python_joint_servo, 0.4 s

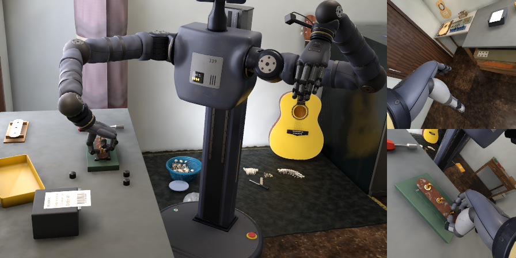R joints 91 33 -107 74 130 -89 -114, 504 -174 36, 0 -1 -100, -85 52 0, 7, tips 18 31 106, 18 61 108, 6 44 66, -10 41 58, -22 40 52. L joints 21 92 27 117 97 -99 29, 374 410 346, 0 0 -100, -100 0 0, 96, tips 15 12 123, 21 -106 124, 4 -106 125, -13 -107 122, -28 -104 102. Torso joints 587. Camera 1607 669 740, -83 -39 -40, -45 89 6
right.servo_j([1.596, 0.579, -1.864, 1.283, 2.275, -1.558, -1.986])
right.gripper.move(0.007)
right.move_thumb(0.018, 0.031, 0.106)
right.move_index(0.018, 0.061, 0.108)
right.move_middle(0.006, 0.044, 0.066)
right.move_ring(-0.010, 0.041, 0.058)
right.move_little(-0.022, 0.040, 0.052)
left.servo_j([0.368, 1.601, 0.476, 2.051, 1.691, -1.734, 0.501])
left.gripper.move(0.096)
left.move_thumb(0.015, 0.012, 0.123)
left.move_index(0.021, -0.106, 0.124)
left.move_middle(0.004, -0.106, 0.125)
left.move_ring(-0.013, -0.107, 0.122)
left.move_little(-0.028, -0.104, 0.102)
torso.move(0.587)

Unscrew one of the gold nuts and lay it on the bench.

right.servo_j([1.656, 0.850, -1.930, 1.607, 2.254, -0.973, -1.250])
right.gripper.move(0.006)
right.move_index(0.018, 0.062, 0.107)
right.move_middle(0.006, 0.043, 0.073)
right.move_ring(-0.010, 0.040, 0.064)
right.move_little(-0.022, 0.040, 0.058)
left.servo_j([0.398, 1.594, 0.447, 2.054, 1.685, -1.737, 0.501])
torso.move(0.589)
